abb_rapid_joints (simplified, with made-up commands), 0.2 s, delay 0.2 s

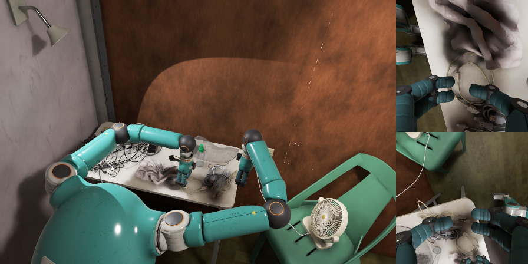R joints 115 93 -65 103 104 -99 -138, 502 -347 171, 0 0 -100, -100 5 0, 27, tips 0 -22 129, 12 21 131, -12 21 131. L joints 119 25 -70 84 86 -95 -96, 483 -91 48, 0 1 -100, 100 -1 0, 20, tips 0 19 130, 12 -18 131, -12 -18 130. Torso joints 297. Camera -448 -496 1249, 70 27 -66, 41 -91 6
T_ROB_R: MoveAbsJ [115.3,93.2,-65.2,103.0,104.5,-99.2,-137.8], v10, fine, tool0;
T_ROB_R: g_MoveTo 26.6;
T_ROB_R: Set_thumb [0.0,-22.4,129.4];
T_ROB_R: Set_index [11.5,21.4,130.5];
T_ROB_R: Set_middle [-11.5,21.1,130.7];
T_ROB_L: MoveAbsJ [118.6,24.9,-70.1,84.4,85.7,-94.8,-95.7], v10, fine, tool0;
T_ROB_L: g_MoveTo 19.9;
T_ROB_L: Set_thumb [0.0,18.9,129.7];
T_ROB_L: Set_index [11.5,-18.1,130.6];
T_ROB_L: Set_middle [-11.5,-18.1,130.3];
Set_torso [296.9];

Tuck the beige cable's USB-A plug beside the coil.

T_ROB_R: Set_index [11.5,21.7,130.5];
T_ROB_R: Set_middle [-11.5,21.7,131.1];
T_ROB_L: MoveAbsJ [121.0,18.4,-69.7,74.7,85.1,-95.0,-76.1], v200, fine, tool0;
T_ROB_L: g_MoveTo 22.4;
T_ROB_L: Set_thumb [0.0,20.2,129.7];
T_ROB_L: Set_index [11.5,-18.2,130.9];
T_ROB_L: Set_middle [-11.5,-19.1,130.3];
